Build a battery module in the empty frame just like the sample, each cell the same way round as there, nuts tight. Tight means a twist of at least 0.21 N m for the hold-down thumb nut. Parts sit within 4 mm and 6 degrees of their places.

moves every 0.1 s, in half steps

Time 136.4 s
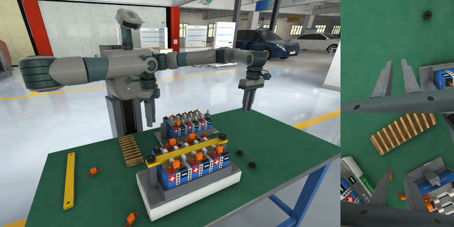C525 R469593418500600500528500596034e397524377 L597594455500600500409500458021e582529539

R410524401500576500500
R422524393501574502500
R434526387499574503500e403518504
R449526380499574503500
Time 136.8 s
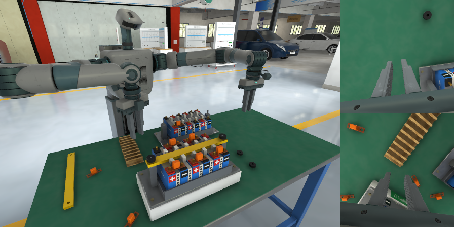C525 R457598399500600501566499575034e376529376 L597594455500600500409500458021e582529539

R462524376498574501500
R478524371498574501500
R492522368498574501500
R504522368498574501500
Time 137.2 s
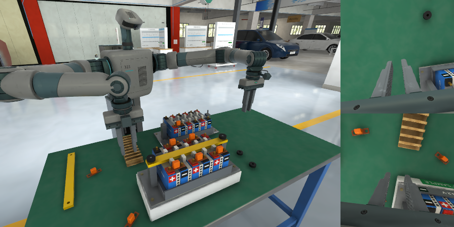C525 R453602377500600501592500539034e368532377 L597594455500600500409500458021e582529539

R513524370498576501500
R520526372498576501500e542510493
R524530373498574501500
R525536374496570501500
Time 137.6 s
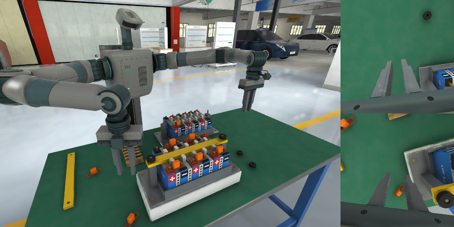C525 R456607355500600502600500496034e373534376 L597594455500600500409500459021e582529539

R526544378496564499500
R522554392496552499500
R518564410497538499500
R515560441497522499500
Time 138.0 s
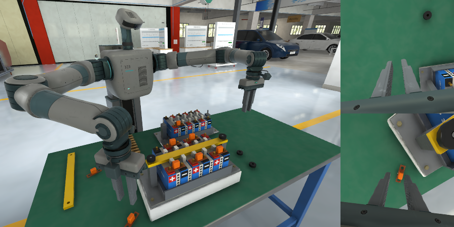C525 R460617337500600501594501467034e383538375 L597594455500600500409500458021e582529539

R509552468
R506532487
hold
R503502501498500501500
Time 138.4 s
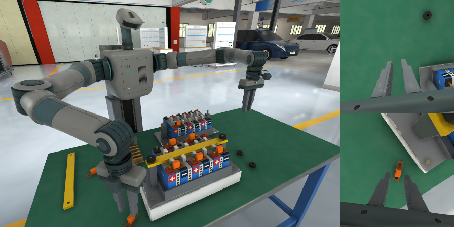C525 R461622334500600501593500464034e386542375 L597594455500600500409500459021e582529539

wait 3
R499498503
hold
R499498504
hold
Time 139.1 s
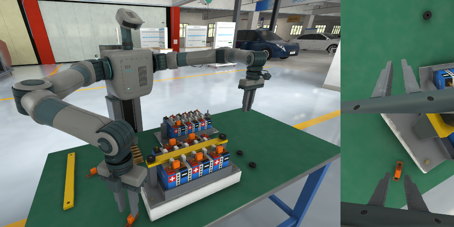C525 R461622334500600500593500464034e387542375 L597594455500600500409500458021e582529539

R501498504
hold
hold
R501516502499510498500
R501534502499516498500
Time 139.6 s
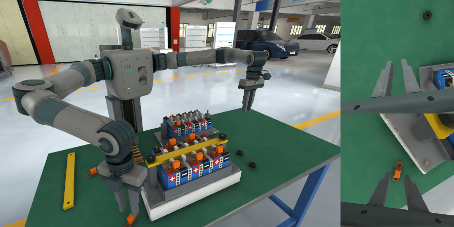C525 R461622334500600500593500464034e387542375 L597594455500600500409500458021e582529539

R501546502499516498500
R501546502
R501534502
R499522503
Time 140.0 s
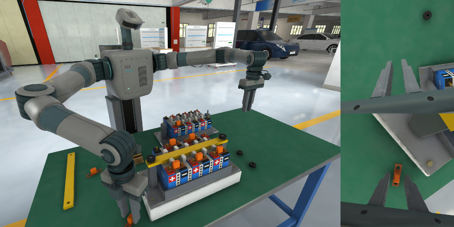C525 R462631334501600500590500457034e388546375 L597594455500600500409500458021e582529539

R499508503
R499502503500500500466
hold
R499496503
